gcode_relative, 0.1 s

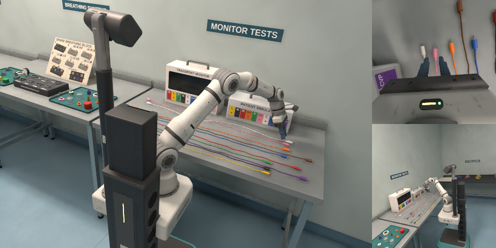R 591 -443 871, -6 -42 -91, -99 12 0, 25. Base. Camera -748 -417 1557, 82 32 -47, 40 -91 7

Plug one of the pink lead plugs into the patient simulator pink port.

G91 G1 X-1.8 Y-2.2 Z-7.3
